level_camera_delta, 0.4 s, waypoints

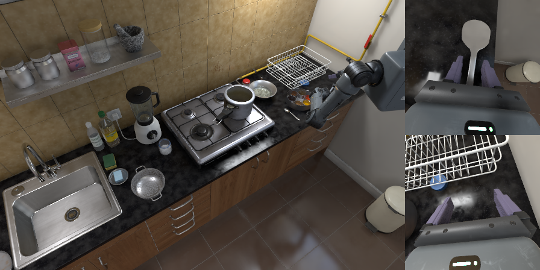R 1007 1223 1662, -38 68 62, 85 0 52, 94. L 949 1315 1458, 61 69 39, 54 0 -84, 44. Base. Camera 2197, -1 76 65, 100 1 0

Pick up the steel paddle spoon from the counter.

R500501500 L500502500500500500460
